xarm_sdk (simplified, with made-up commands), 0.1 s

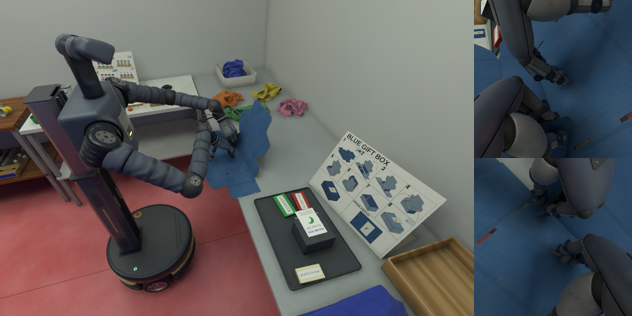R 507 17 25, -12 -2 -99, 97 23 -12, 96, tips 15 -12 123, 21 106 124, 5 104 126, -13 107 122, -28 104 102. L 585 103 41, 31 12 -94, -14 99 8, 0, tips 16 -36 124, 20 -50 126, 4 -46 124, -12 -45 120, -28 -49 109. Base. Camera 346 -945 867, 19 73 -66, 96 -27 -2
right.set_servo_cartesian([506.9, 17.1, 24.8, -172.9, -0.3, 103.4])
right.set_gripper_position(850)
right.move_thumb(14.9, -12.0, 123.1)
right.move_index(21.1, 105.9, 124.1)
right.move_middle(4.8, 104.3, 125.7)
right.move_ring(-12.5, 106.7, 121.6)
right.move_little(-28.1, 104.4, 102.2)
left.set_servo_cartesian([584.8, 103.1, 40.6, 175.0, 19.0, -173.6])
left.set_gripper_position(0)
left.move_thumb(16.0, -36.0, 124.0)
left.move_index(20.4, -50.4, 125.6)
left.move_middle(4.4, -46.0, 123.6)
left.move_ring(-12.0, -45.5, 120.3)
left.move_little(-27.5, -49.0, 109.3)
base.move(0.0, 0.0, 0.0)

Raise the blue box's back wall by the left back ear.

right.set_servo_cartesian([510.3, 13.6, 12.4, -170.8, -0.1, 102.9])
right.move_thumb(14.7, -11.5, 123.0)
right.move_index(21.1, 105.6, 124.3)
right.move_middle(1.1, 119.3, 123.8)
right.move_ring(-12.6, 106.7, 121.6)
left.set_servo_cartesian([588.2, 105.6, 5.4, 174.7, 17.8, -174.0])
left.move_thumb(18.5, -63.5, 112.7)
left.move_index(19.2, -33.1, 117.9)
left.move_middle(4.9, -41.0, 120.8)
left.move_ring(-11.7, -45.9, 120.1)
left.move_little(-28.0, -48.5, 109.1)
base.move(0.2, 0.0, 0.0)
